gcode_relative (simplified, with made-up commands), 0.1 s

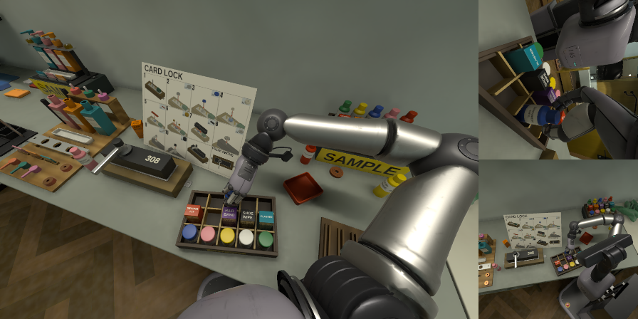R 322 -42 102, 19 41 -89, -88 47 2, 33, tips 12 17 105, 20 62 106, 5 62 106, -8 34 53. Base. Head -13 52. Camera 124 -18 493, 61 -13 -78, -22 -98 0

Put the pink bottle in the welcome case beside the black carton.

G91 G1 X0.2 Y-0.5 Z6.2 A0.0 B0.0 C0.0 S33.1
